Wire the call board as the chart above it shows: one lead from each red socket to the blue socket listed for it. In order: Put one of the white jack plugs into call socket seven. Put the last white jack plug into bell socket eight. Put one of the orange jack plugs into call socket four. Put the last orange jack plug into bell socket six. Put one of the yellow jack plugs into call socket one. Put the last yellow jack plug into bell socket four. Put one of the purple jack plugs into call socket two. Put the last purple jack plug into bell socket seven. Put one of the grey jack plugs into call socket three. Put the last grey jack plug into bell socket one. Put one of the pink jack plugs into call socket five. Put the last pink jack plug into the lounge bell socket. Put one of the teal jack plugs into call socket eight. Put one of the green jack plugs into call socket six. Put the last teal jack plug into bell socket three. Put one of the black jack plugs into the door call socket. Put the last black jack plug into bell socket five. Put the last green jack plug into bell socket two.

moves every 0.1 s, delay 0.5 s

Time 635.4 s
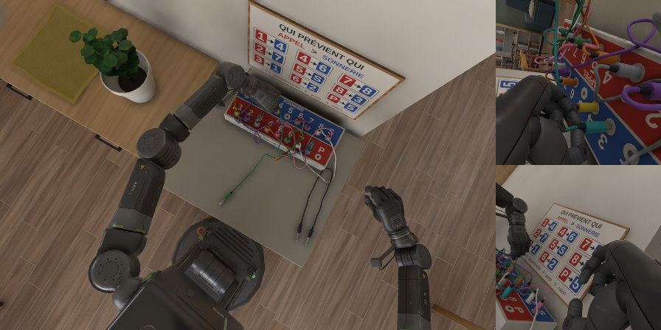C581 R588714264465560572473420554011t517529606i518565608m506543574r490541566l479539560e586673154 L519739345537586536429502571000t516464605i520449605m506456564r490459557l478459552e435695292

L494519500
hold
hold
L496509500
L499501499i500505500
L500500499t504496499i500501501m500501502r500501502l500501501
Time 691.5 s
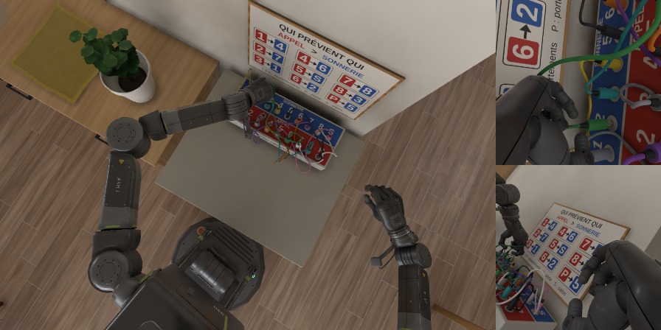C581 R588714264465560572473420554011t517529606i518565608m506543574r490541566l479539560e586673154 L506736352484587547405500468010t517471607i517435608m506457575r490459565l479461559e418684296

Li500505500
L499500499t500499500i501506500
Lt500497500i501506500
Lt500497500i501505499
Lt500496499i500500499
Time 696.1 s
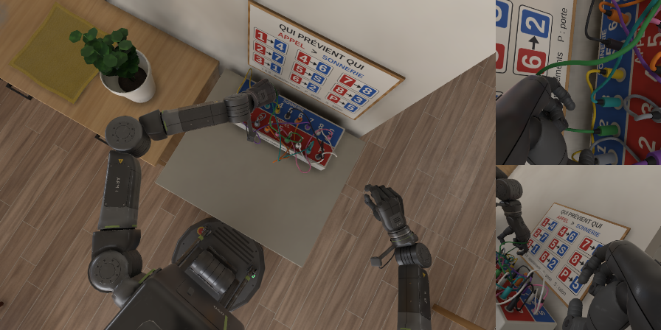C581 R588714264465560572473420554011t517529606i518565608m506543574r490541566l479539560e586673154 L508732348484587547405500467036t515488612i515418613m506456574r490460566l479461560e418681296

L501480482
L499474474
L495473466
L490474461
L487475457
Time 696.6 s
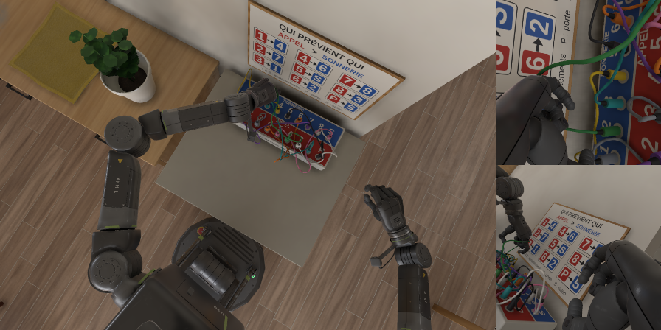C581 R588714264465560572473420554011t517529606i518565608m506543574r490541566l479539560e586673154 L509731348484587547405500467036t515488612i515418613m506456574r490460566l479461560e418681296

L484478455e486489499
L481480455e487487498
L479482455
L478485458
L479488462
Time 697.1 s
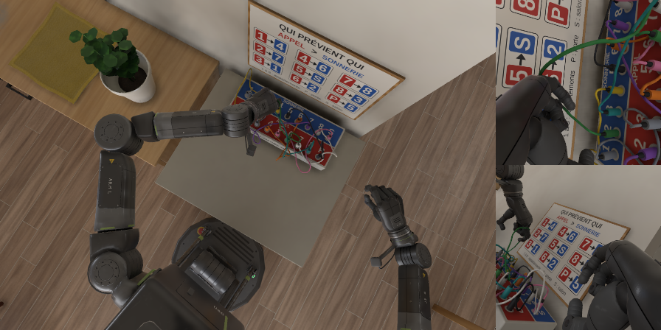C581 R588714264465560572473420554011t517529606i518565608m506543574r490541566l479539560e586673154 L508718333484587548405501468036t515488612i515418613m506456574r490460566l479461560e414676296

L481491468
L484494474
L488496482
L494497491
L498499497
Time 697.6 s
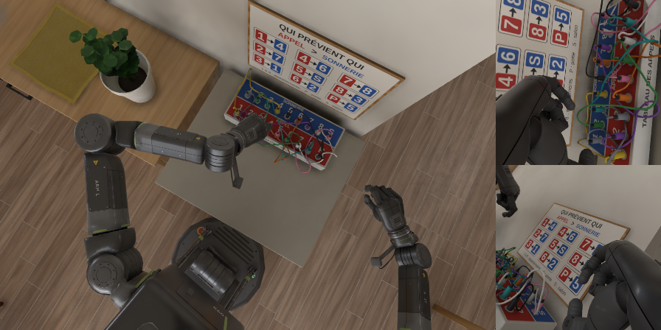C581 R588714264465560572473420554011t517529606i518565608m506543574r490541566l479539560e586673154 L498708309485586548405501468036t515488612i515418613m506456574r490460566l479461560e405671295

hold
hold
hold
hold
hold
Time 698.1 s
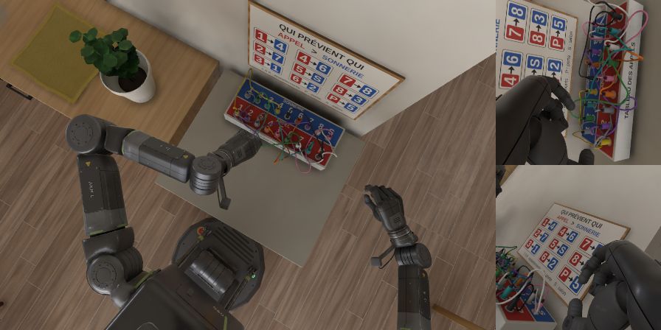C581 R588714264465560572473420554011t517529606i518565608m506543574r490541566l479539560e586673154 L491705298484587548405501468036t515488612i515418613m506456574r490460566l479461560e402670294

hold
hold
hold
hold
hold
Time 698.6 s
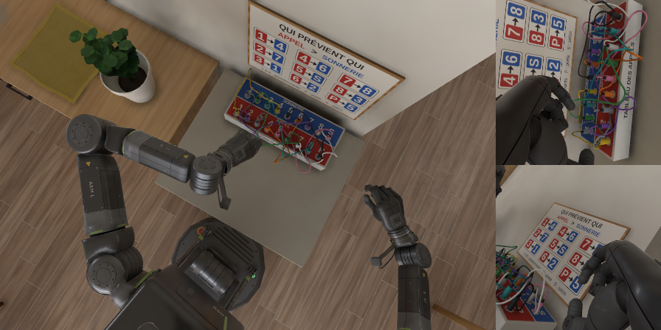C581 R588714264465560572473420554011t517529606i518565608m506543574r490541566l479539560e586673154 L491705298484587547405500467036t515488612i515418613m506456574r490460566l479461560e402670294

hold
hold
hold
hold
hold
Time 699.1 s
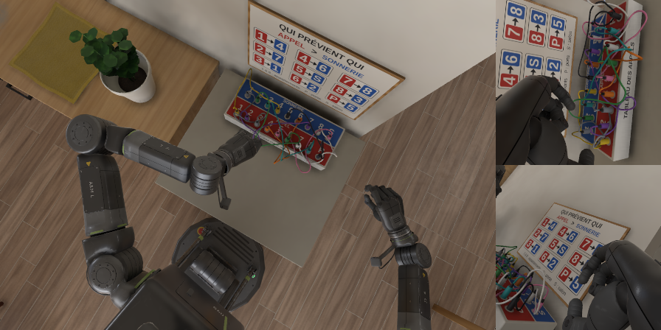C581 R588714264465560572473420554011t517529606i518565608m506543574r490541566l479539560e586673154 L491705298484587547405500468036t515488612i515418613m506456574r490460566l479461560e402670294

hold
hold
hold
hold
hold
